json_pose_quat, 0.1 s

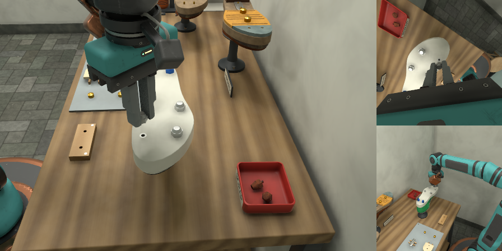R 522 -167 974, 0 0 -100, -73 -68 1, 15. Camera 561 -528 1263, 6 75 -66, 100 -7 1
{"arm": {"position": [0.522, -0.167, 0.974], "rotation": [0.003, 0.917, -0.399, -0.001], "gripper": 0.015}}

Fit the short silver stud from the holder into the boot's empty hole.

{"arm": {"position": [0.522, -0.168, 0.961], "rotation": [0.000, 0.919, -0.395, 0.002], "gripper": 0.000}}
